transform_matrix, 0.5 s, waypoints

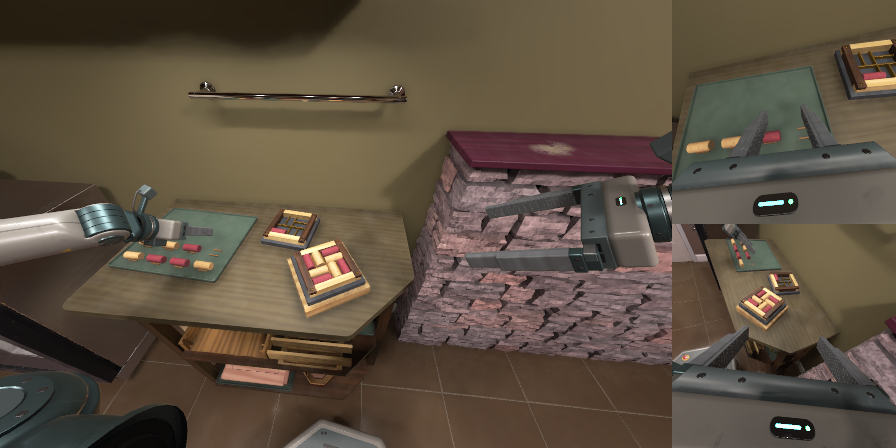R 475 -167 1098, 35 68 -65, 92 -39 8, 128. L 535 566 888, 71 4 -70, 6 -100 0, 62. Base. Camera 135 21 1368, 73 18 -66, 24 -97 0
right matrix: 0.199 0.917 0.346 0.475 0.619 -0.391 0.681 -0.167 0.760 0.079 -0.646 1.098; gripper: 0.128
left matrix: 0.703 0.063 0.708 0.535 0.047 -0.998 0.042 0.566 0.709 0.004 -0.705 0.888; gripper: 0.062
base: 0.000 0.000 0.000

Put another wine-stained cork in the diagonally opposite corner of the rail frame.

right matrix: 0.200 0.917 0.346 0.475 0.619 -0.392 0.680 -0.166 0.759 0.079 -0.646 1.098
left matrix: 0.704 0.076 0.706 0.515 0.052 -0.997 0.055 0.607 0.708 -0.003 -0.706 0.859
